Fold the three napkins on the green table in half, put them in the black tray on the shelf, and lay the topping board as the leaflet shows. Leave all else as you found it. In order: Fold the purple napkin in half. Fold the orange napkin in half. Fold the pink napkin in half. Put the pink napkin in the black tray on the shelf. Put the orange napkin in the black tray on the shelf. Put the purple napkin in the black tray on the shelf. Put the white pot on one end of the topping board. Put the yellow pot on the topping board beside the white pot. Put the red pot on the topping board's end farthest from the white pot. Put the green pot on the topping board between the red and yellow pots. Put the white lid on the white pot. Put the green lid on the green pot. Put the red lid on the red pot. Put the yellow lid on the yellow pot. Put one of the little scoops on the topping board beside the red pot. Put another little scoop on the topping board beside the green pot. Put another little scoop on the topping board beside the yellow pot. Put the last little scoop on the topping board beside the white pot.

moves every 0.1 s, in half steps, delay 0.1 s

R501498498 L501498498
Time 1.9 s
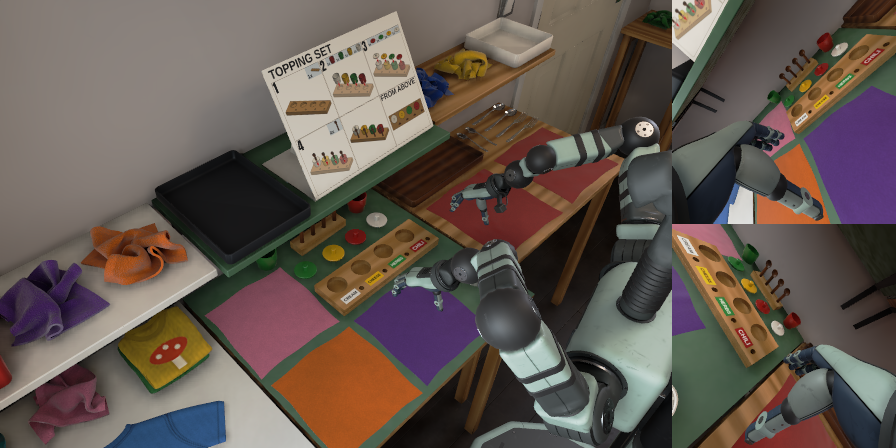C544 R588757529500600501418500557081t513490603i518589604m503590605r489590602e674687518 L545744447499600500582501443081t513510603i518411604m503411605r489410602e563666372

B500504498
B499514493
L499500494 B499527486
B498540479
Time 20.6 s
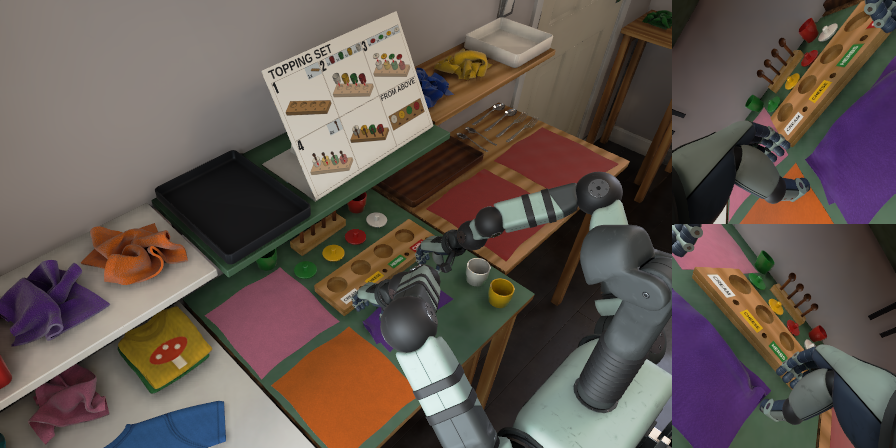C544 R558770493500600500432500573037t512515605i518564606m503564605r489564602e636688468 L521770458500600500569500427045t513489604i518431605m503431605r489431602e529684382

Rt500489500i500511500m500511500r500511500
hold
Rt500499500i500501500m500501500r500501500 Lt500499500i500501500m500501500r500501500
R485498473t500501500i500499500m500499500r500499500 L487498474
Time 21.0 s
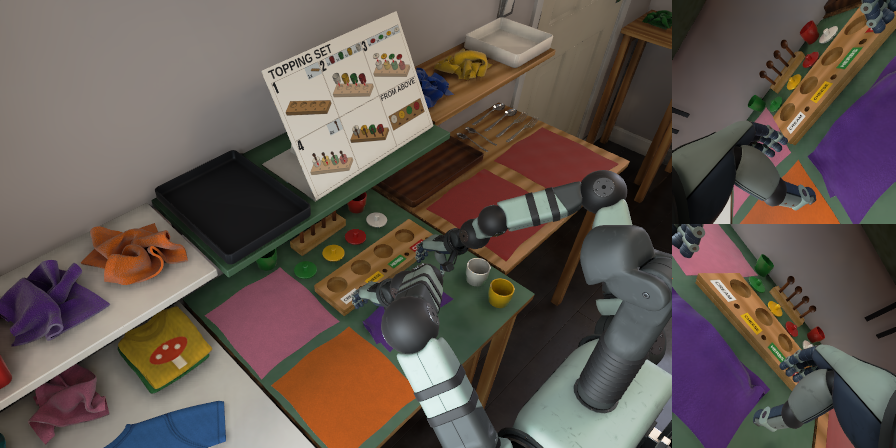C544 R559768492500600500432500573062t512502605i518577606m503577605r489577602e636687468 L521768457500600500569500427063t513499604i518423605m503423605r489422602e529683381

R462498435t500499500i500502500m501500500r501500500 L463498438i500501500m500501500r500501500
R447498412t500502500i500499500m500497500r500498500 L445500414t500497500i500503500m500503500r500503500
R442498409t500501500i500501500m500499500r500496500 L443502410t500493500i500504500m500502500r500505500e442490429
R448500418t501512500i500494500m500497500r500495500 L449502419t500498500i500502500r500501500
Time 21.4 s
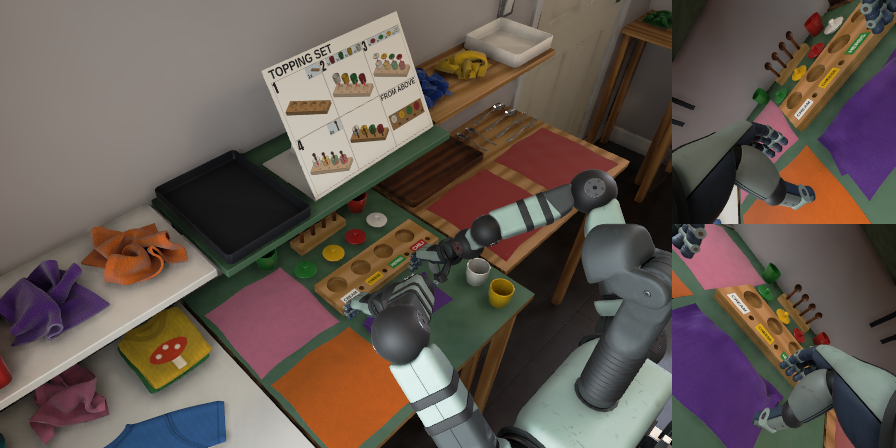C544 R552768481500600500432500573062t512502605i518577606m504576605r490576602e628684465 L514768446500600500569500427060t513497604i518424605m503425605r489424602e523680373

R452502421t501500500i500501500r500499500 L453502424t500499500i500501500r500503500
R456504426t500501500i500498500m500495500r500498500 L458502427t500489500i500507500m500504500r500504500
R457502429t500501500i500498500m500495500r500497500e441504469 L461502429t500498500i500502500m500502500r500502500
R461502434i500494500m500495500r500495500 L462504435t500496500i500504500m500505500r500503500
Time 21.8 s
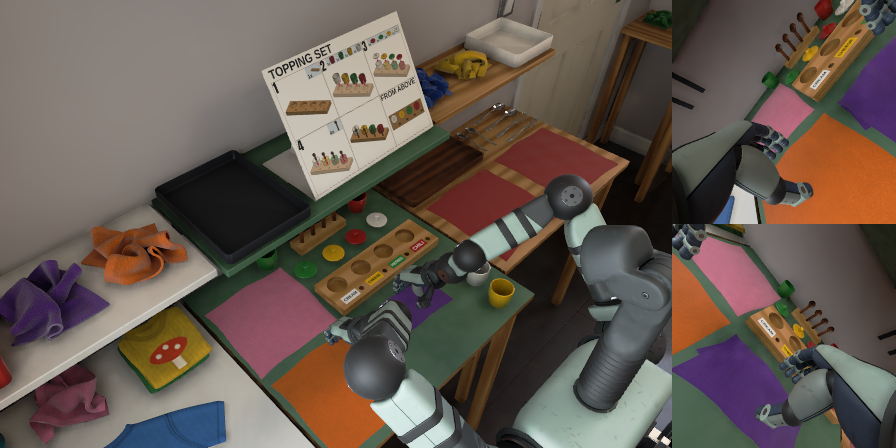C544 R541769464500600500432500573055t513507605i518575606m503573605r489573602e613681457 L504769430500600500569500427052t513492604i518428605m503427605r489428602e513679357

R463504438i500498500m500496500r500496500 L464506439t500496500i500503500m500502500r500505500
R468506444t500503500i500498500m500496500r500496500 L468506444t501485498i500509499m500504499
R471506446i500497500r500497500 L470506448500500500500t500501500i500501500m500501500r500501500
R475508451t500503500i500493500m500496500r500496500 L477506452t500501500i500502500m500504500r500502500
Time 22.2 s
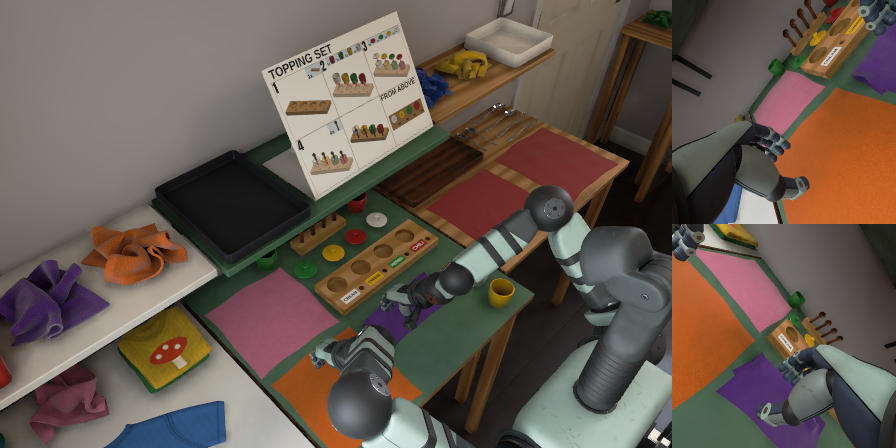C544 R533770451500600500432500573047t513510605i518571606m503567606r489568602e602682449 L496770417500600500569500427039t513484604i518434605m503431605r489433602e508680344

R478508458t500504500i500497500r500496500 L481506458t500503501i500501501m500504501r500504500
R483508464i500496500m500496500r500496500 L483508464500500500500t500498500i500504500m500505500r500505500
R487508469t500504500i500494500m500497500r500497500 L486510468t500497500i500504500m500505500r500505500
R490514472t500505500 L489512473t500495499i500503499m500502499
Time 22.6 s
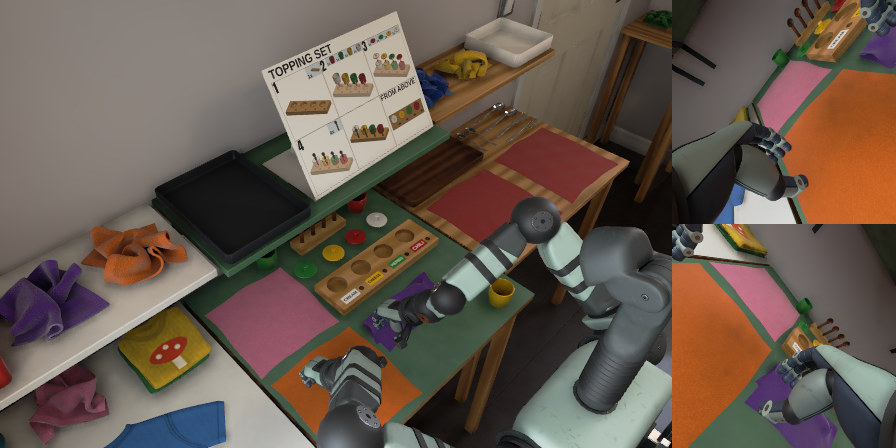C544 R528772442500600500432500573038t513513605i518566606m504563606r490563602e594683443 L491772407500600500569500427035t513484605i518437606m503435605r489437602e505682333

R492520473t500510498i500494499m500497499r500498500 L494520474t501487497i500508498m500504499
R493528475t501516497i500492498m500495499 L495530475t500501500i500499500m499500500e481528482
R495536479t500501500i500499500m500499500 L495536479t500497500i500502500m500502500
R497540483i500502500 L495538482t499505501i500497501
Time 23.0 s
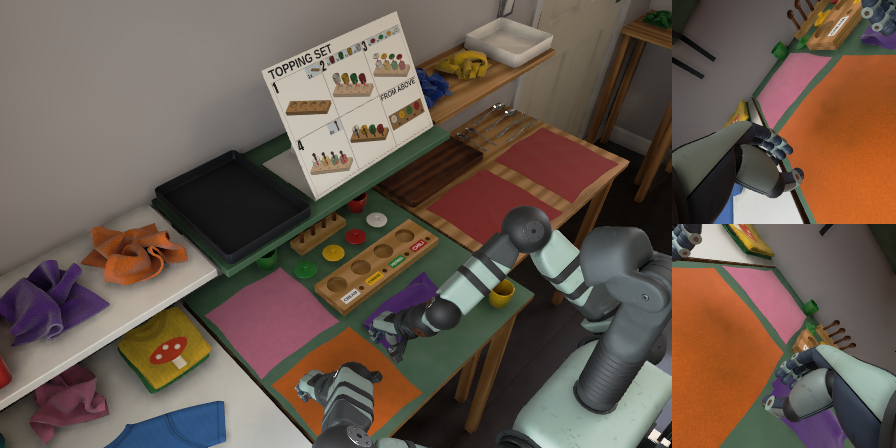C544 R525776436500600500432500573023t513523604i518558605m504559605r490560602e589686439 L488777402500600500569500427022t513476603i518443604m503439605r490440602e502686328

R498536489 L499536487t500500501i500500501m501500500
R502530494 L502528494t500503501i500499501m500501501
R504522498 L501520498
R503516499 L503516499m500501500
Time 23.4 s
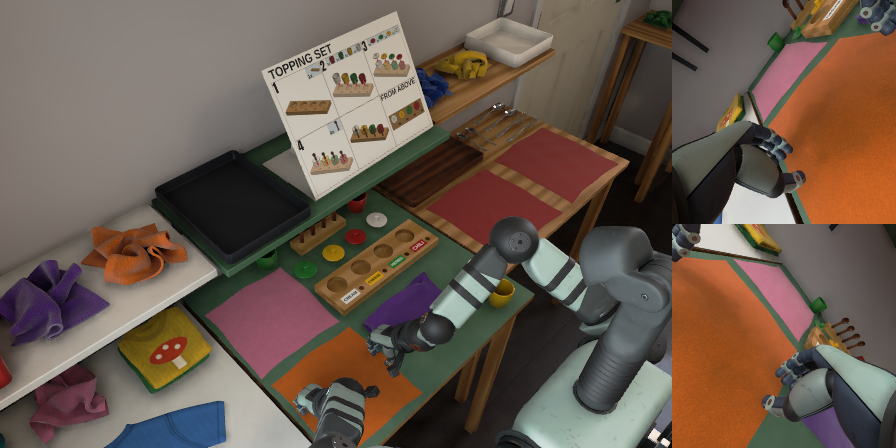C544 R524784433500600500432500573027t513520605i518560605m504559605r490560602e585691437 L487784399500600500568500427027t513479604i518441606m504439605r490440602e499691327

R503514499 L503514499
R503512499 L503512499
R503510499 L503508499
L503504499
